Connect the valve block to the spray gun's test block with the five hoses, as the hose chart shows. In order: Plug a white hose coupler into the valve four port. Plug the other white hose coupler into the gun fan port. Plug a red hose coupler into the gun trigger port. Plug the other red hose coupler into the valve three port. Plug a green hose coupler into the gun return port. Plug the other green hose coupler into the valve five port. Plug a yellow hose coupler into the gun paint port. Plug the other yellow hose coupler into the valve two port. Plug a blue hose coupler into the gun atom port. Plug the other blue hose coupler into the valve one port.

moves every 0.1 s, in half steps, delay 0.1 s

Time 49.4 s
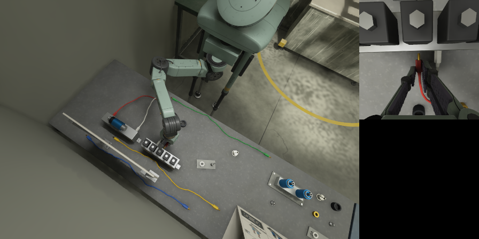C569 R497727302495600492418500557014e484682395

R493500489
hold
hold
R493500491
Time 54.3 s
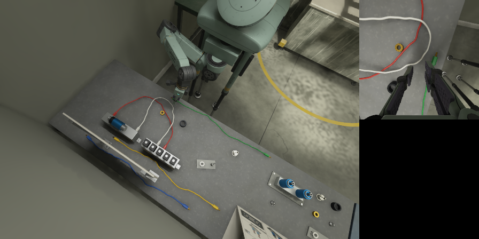C569 R508721369483598496534510593028e493675456

R508534543511530487500
R505534532507526491500
R504528518504518496500
R503518508502510498500
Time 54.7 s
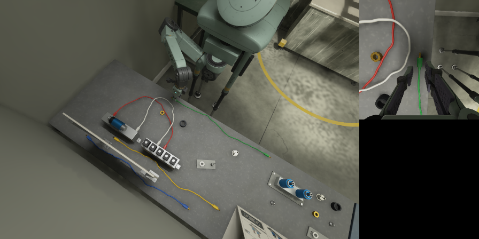C569 R510728377491599505553501585028e495676461

hold
hold
hold
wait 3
R500508496
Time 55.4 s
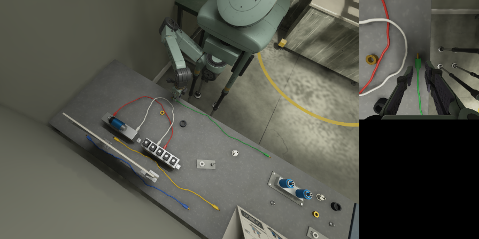C569 R510729378492599506555500583028e496676462

R499516494500498502500
R499524494
R500528498
R500526500
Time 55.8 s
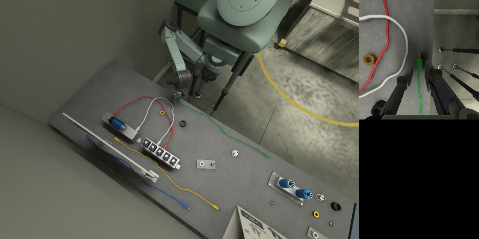C569 R510733377491599506554500584028e495676461

R500522500
hold
R500504500
hold
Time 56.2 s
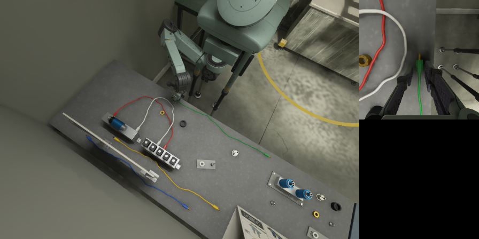C569 R510737377491599506554500584028e494678461

R500500500500500500473
hold
hold
hold
hold
